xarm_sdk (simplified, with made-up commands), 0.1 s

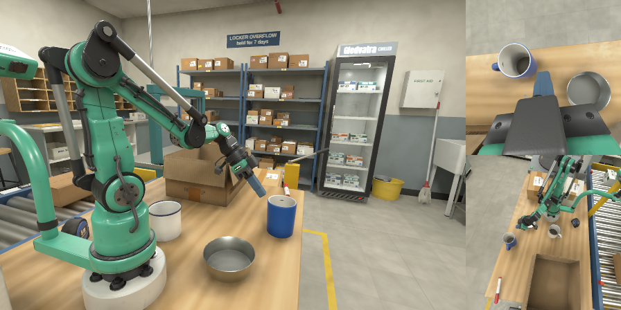R 231 -208 142, 5 -61 -79, -100 -9 1, 0. Camera -271 -300 355, 92 31 -23, 32 -95 3
arm.set_servo_cartesian([230.9, -207.7, 142.1, 179.5, -37.9, -84.6])
arm.set_gripper_position(0)

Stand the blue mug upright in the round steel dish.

arm.set_servo_cartesian([259.5, -213.5, 145.1, 179.5, -37.9, -71.1])
arm.set_gripper_position(403)
